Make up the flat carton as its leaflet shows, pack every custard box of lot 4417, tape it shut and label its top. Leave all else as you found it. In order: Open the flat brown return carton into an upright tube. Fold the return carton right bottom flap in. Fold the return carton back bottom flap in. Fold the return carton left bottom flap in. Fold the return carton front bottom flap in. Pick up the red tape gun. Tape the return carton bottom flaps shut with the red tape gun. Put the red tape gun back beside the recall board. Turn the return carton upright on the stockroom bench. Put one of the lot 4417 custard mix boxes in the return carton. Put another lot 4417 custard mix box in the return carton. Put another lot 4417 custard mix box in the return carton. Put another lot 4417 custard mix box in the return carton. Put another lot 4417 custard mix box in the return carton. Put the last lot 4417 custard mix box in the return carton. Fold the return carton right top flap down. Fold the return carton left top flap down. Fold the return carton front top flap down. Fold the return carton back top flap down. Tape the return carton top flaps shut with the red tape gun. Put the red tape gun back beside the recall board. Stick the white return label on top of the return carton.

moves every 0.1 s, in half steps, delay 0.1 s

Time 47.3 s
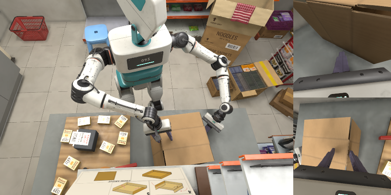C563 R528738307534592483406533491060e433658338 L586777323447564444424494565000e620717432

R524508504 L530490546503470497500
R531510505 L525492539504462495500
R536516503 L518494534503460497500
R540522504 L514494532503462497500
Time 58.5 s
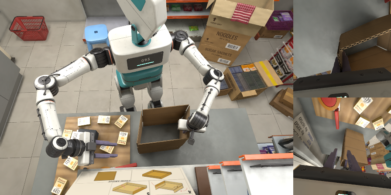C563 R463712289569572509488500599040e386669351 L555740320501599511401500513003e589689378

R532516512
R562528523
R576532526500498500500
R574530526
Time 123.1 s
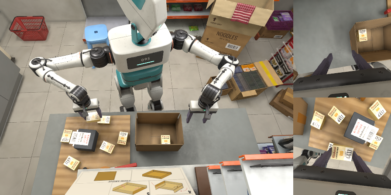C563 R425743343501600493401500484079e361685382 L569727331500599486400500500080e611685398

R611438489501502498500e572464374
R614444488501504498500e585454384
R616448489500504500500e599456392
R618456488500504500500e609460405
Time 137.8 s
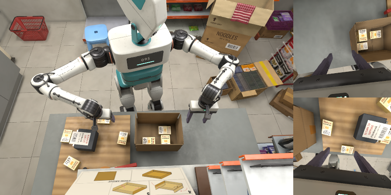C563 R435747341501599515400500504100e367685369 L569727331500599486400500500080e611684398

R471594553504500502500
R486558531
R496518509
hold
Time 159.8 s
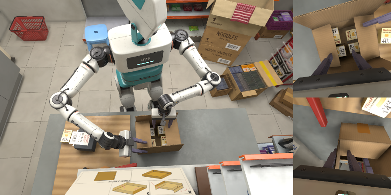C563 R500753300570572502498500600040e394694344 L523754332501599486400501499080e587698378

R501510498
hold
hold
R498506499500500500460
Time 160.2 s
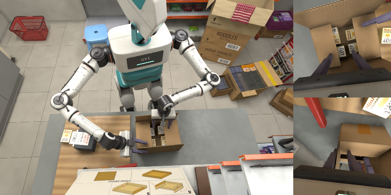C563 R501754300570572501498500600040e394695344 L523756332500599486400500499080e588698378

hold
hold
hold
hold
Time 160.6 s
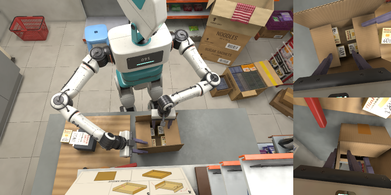C563 R500754299570571501498500600023e394695344 L523756332500599486400500499080e588698379

R501506503499500502500
R499506502497500501500
R499506502484502502500
R499506502471502501500
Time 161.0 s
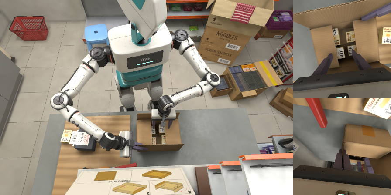C563 R501754300570571498498505600003e393694344 L523756332500599486400500499080e588698379

R499506502462502501500
R497506501461502500500 L500494500
R497508501461502500500 L500458500e502472496
R500506500462500501500e482492512 L500420500499502502500
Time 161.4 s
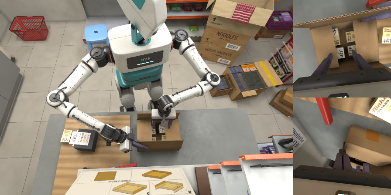C563 R501754300570568480498530595003e387693348 L523754332500599487400500499080e588695378

R506506496465492500500 L497404503494510504500
R515506491468480499500 L494408508490522509500
R524506489470470498500 L489424515483540514500
R528506486472464494500 L484442517477554518500
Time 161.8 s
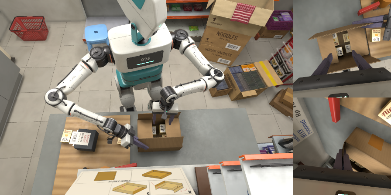C563 R503754300573562473490550586003e388693347 L522734334493598481401495511080e593688381

R529506484473464493500 L481464518473560517500
R529506484472466490500 L479482519472560514500
R531506489474466491500 L476494520473558512500
R534506493478464490500 L474502519472554510500
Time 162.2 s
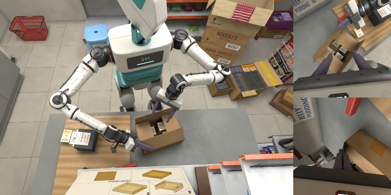C563 R511754298583554486469566568003e392701346 L517727339467589469420492560080e603693389

R536504498481462489500 L475514517474546509500
R533504499481464488500 L477524512478534506500
R532504501483466488500 L484538502486508503500
R531504505486468487500 L494548489496482500500
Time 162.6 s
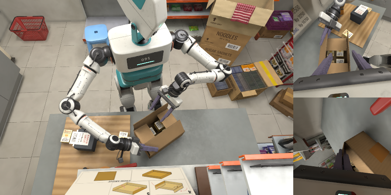C563 R518754298588548502458574552003e403712344 L513731341455582464437500578080e607701395

R525504507491472492500 L517538470500474500500
R519502506495480496500 L539526456500478500500
R511502505497488497500 L549526453500488500500
L549530458e514502519
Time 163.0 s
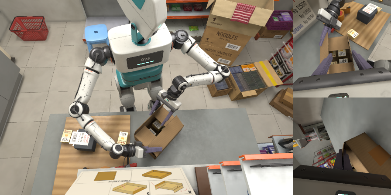C563 R523754299588545515453578542003e411714341 L517738335461582458426500568081e608704397

L534526471
R498502504
hold
hold
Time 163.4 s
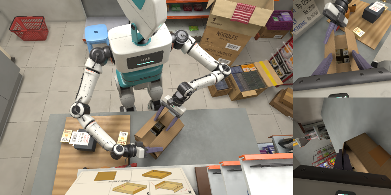C563 R523754299588545514454579541003e411715341 L521741331460581457426499567081e609704399

R498502504500494500519
hold
R498502504499494497500
hold
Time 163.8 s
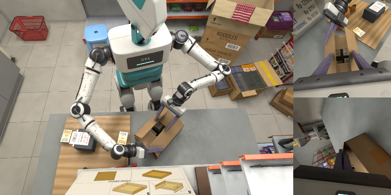C563 R523754299588545515453578541003e411715341 L522741330461581457426499567081e609704399

hold
hold
R497504503 L508510497501500498500
R497502503 L514518497501502498500
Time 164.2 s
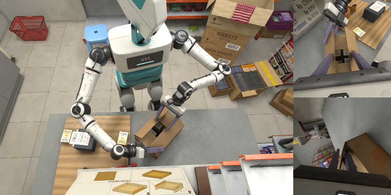C563 R523754299589544516454579539021e411715341 L522741330461581457426500567081e609704399

R489494506501500503500e485486500 L516522498501504498500
R477484512500502504500 L511518500
R459478504498506506500 L506514502
R439478485495510507500 L504512502503500497500
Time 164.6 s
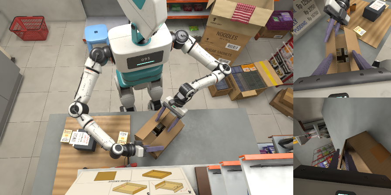C563 R521751301588545515453579540021e405712343 L523743330460581457427500568081e610705401

R430478465492514508500
R430480455489518510500
R440490459481508509500
R458502475471488507500e485488504 L501514503
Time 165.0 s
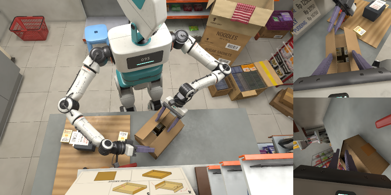C563 R505747294586551501452579539022e394706346 L523743330460581457427500568081e610705401

R472510488465474506500e502496496 L501522503503500499500
R478510490463468506500e505502498 L503538503499500502500
R478510490461466505500e508504497 L503548503496500505500
R477512492461466505500e505502498 L503548503496500505500
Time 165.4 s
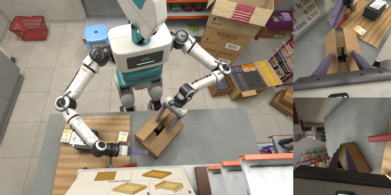C563 R499748291583556504444583506022e395706346 L524746330459579455427501568081e611708404

R475510491463468504500e503498499 L501544503498500504500
R475510491463468504500 L498542506501500503500
R476510490461468505500 L498538506502500501500
R476512490461468505500 L500536504
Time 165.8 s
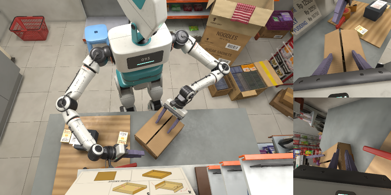C563 R493750290580560507445577468022e395706345 L524751330456576451427501568079e612711408

R476512490463468506500 L500530504
R476512490463468506500 L501524503
R476510490461468505500
R474510489461468505500
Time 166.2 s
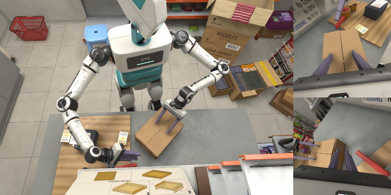C563 R488753288575565508454560435022e396706345 L524754330456575451427501568079e612712408

R474510489463468506500
R477510488463468506500
R477510488461468505500
R475512487461470505500
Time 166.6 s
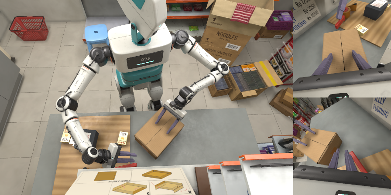C563 R482755286571570506471536411022e395706346 L524754330456575451427501568079e612712408

R474512489463470506500
R475510487463468506500e489492504
R477510488463468506500
R477510488461468505500
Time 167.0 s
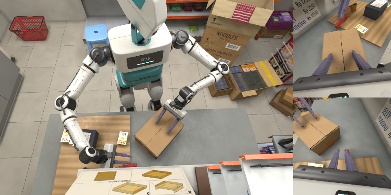C563 R476757283566575500497503400022e392705347 L524754330456575451427501568079e612712408

R477510488461468505500
R477510488463468504500
R482508490472474503500
R492502494486488503500
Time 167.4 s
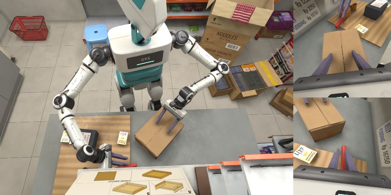C563 R472759281565576495518479404022e390706349 L524754330456575451427501568079e612712408

hold
hold
hold
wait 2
R501504498
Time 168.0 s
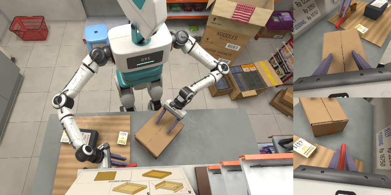C563 R471759281564577494521476405022e390706349 L524754330456575451427501568079e612712408

hold
hold
hold
R497504492500500500528
R494506484498500499500
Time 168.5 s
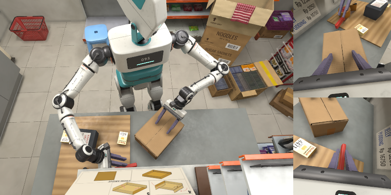C563 R471759280564577494521476405022e390706349 L524754330456575451427501568079e612712408

R491508481
R492510483498502499500
R497520488500502500500
R500530491504500502500
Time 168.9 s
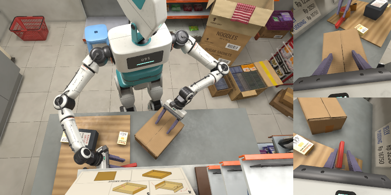C563 R469762277564576493520475405050e392707348 L524754330456576451427501568079e612712408

R501538492508500501500
R501540492512500503500
R502538494515500505500
R502534494515500505500
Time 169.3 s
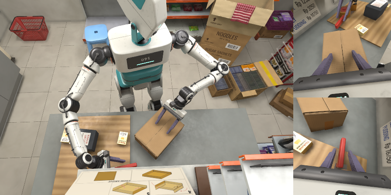C563 R469770275563578500521483404050e399710345 L524754330456576452427501568079e612712408

R500530496515500505500
R499522497514500504500
R501512498
R500506500502502501500
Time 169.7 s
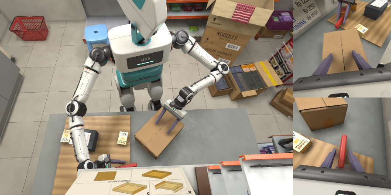C563 R469775275562578508521493403050e407711341 L524754330456576452427501568079e612712408

hold
hold
R501500498500500500460
R501500498500500500460
R501500498500500500460
